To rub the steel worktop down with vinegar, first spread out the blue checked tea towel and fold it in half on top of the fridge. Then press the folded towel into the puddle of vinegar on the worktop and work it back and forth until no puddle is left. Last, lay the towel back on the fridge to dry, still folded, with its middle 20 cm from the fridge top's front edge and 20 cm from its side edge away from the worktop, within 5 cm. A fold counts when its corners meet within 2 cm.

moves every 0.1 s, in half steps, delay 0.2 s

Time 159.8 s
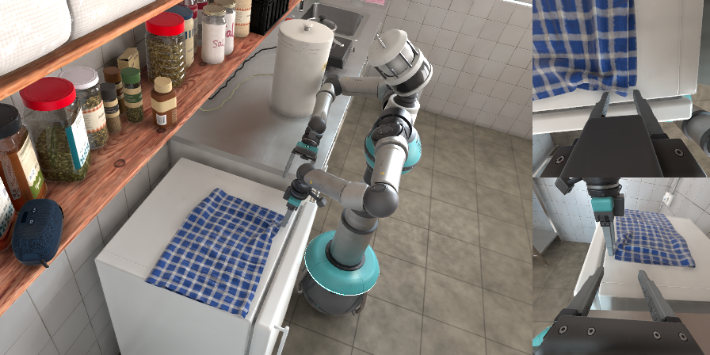C543 R559750516466550420407496537064e602711627 L554768483487599505536500593044e602683432

hold
hold
L500504500500500500486
L501504502500500500474
hold
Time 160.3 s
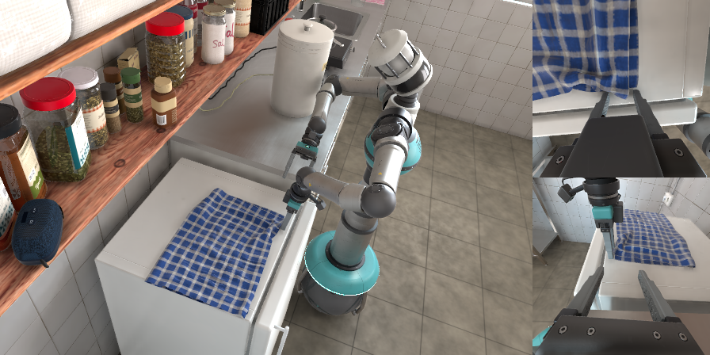C543 R559750516466550420407496537064e602711627 L554771483487599505535500594044e601684432

hold
hold
L500504500500500500497
hold
L500504500500500500492
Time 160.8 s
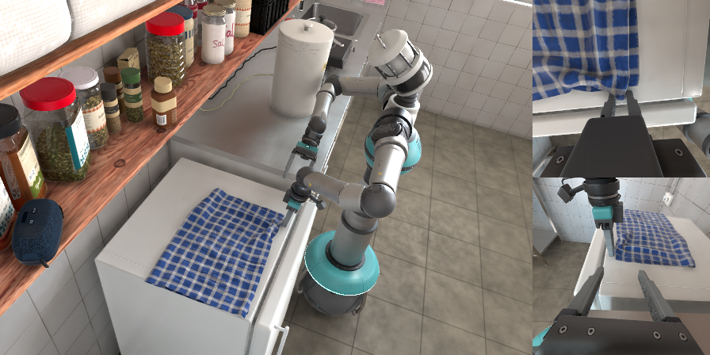C543 R559750516466550420407496537064e602711627 L555771483487599505535500594016e601684432

hold
L500504500500500500497
hold
L499504498500500500505
L500504500500500500495
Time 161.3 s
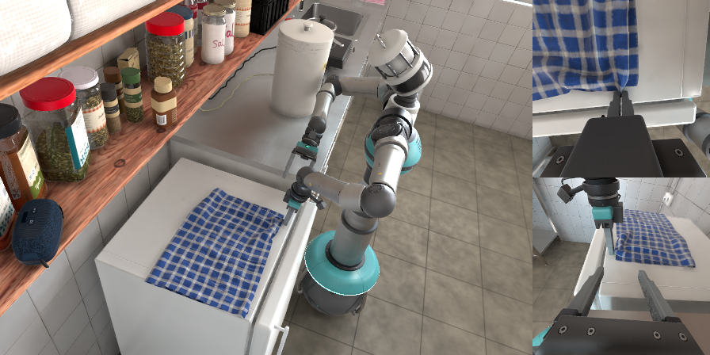C543 R559750516466550420407496537064e602711627 L555771483487599505535500594002e601684432

hold
hold
hold
hold
hold
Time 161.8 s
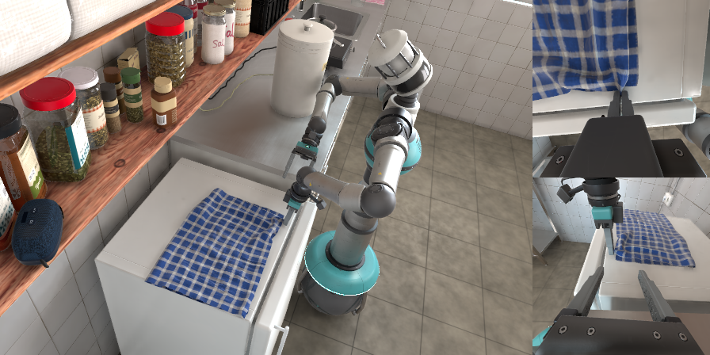C543 R559750516466550420407496537064e602711627 L555771483487599505535500594002e601684432

L500504500
L501502502
L499500504
L497496509
L495488518
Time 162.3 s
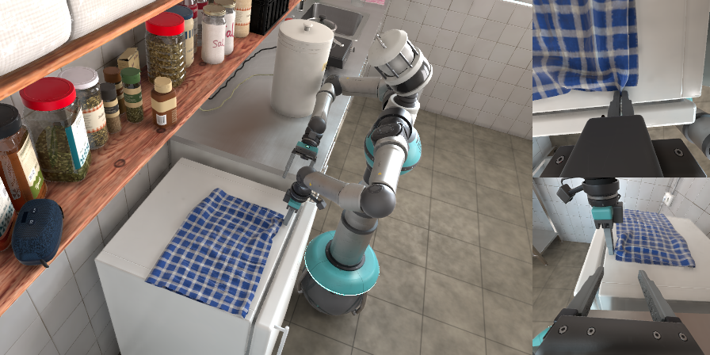C543 R559750516466550420407496537064e602711627 L555771483487599505535500594002e600684432

L494482521
L495486518
L497494509
L499498503
hold
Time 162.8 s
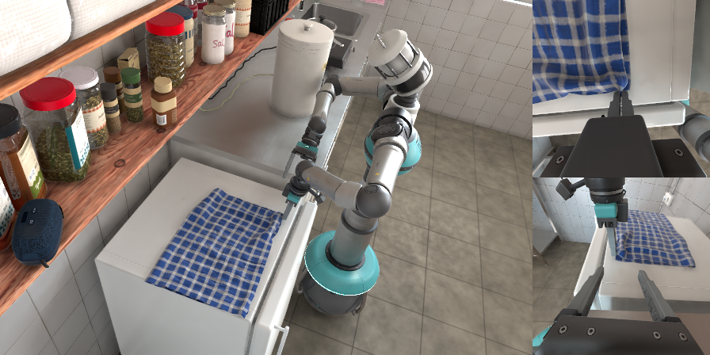C543 R559750516466550420407496537064e602711627 L554768488487599505535500594002e598685433

hold
L497500503
L493502504
L490504507
L488504508
L488504508
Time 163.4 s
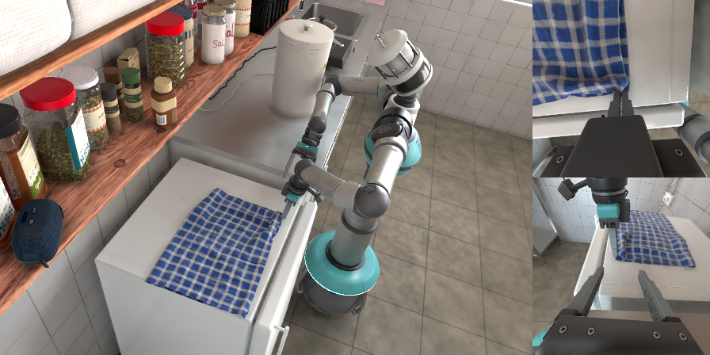C543 R559750516466550420407496537064e602711627 L553768488487599505535500594002e597686433

L490504507
hold
hold
hold
L505500503
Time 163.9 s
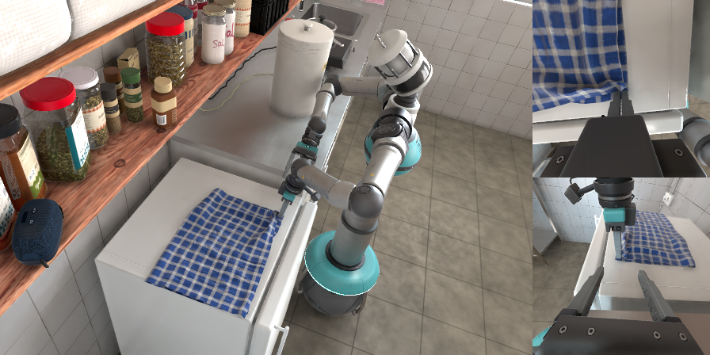C543 R559750516466550420407496537064e602711627 L550769490487599505535500594002e594688435

L511502507
L511502507
L508502504500500500512
hold
hold
L501500502
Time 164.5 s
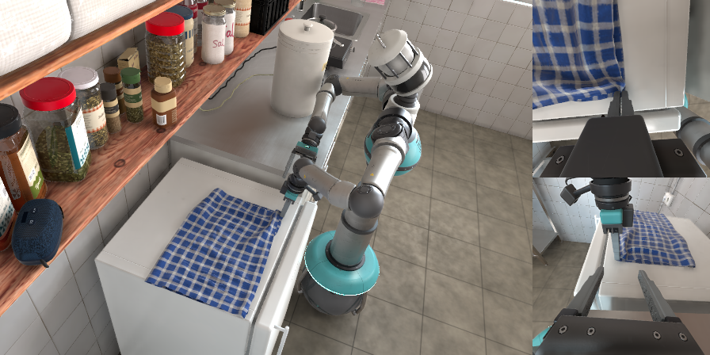C543 R559750516466550420407496537064e602711627 L552769491487599505535500594003e594688435

L501500502500500500512
L501498502
L502492499502500499513
L504476499
L508460498500500500513
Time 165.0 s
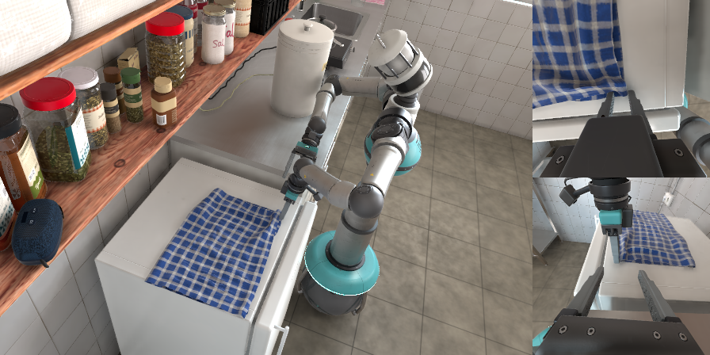C543 R559750516466550420407496537064e602711627 L553769492487599505535500594026e594688435

L515442489
L524430478500500500515
L533426466e567470481
L537432463499500498507
L531450465
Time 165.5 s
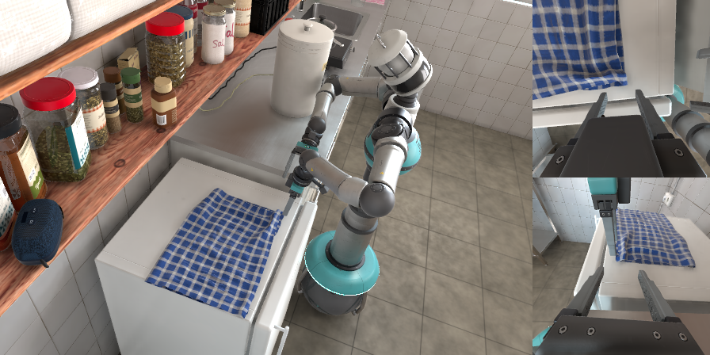C543 R559750516466550420407496537064e602711627 L556757489487599506535499594056e602682432

L522468472
L512484486
hold
hold
hold
